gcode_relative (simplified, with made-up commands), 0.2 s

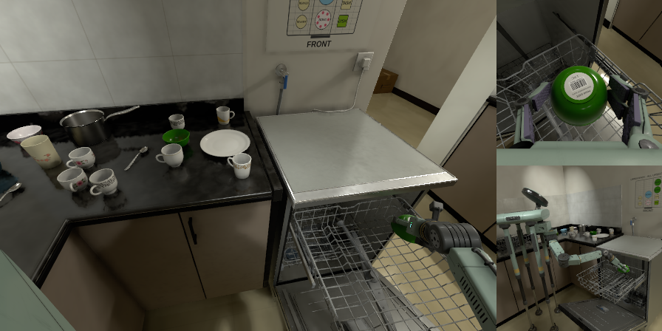R 888 -199 735, 72 6 -70, 8 -100 0, 95. Base. Head 32 39. Camera 229 45 1346, 66 41 -63, 52 -85 0

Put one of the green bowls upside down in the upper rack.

G91 G1 X23.3 Y-4.5 Z-31.1 A-0.1 B0.0 C-1.3 S92.0
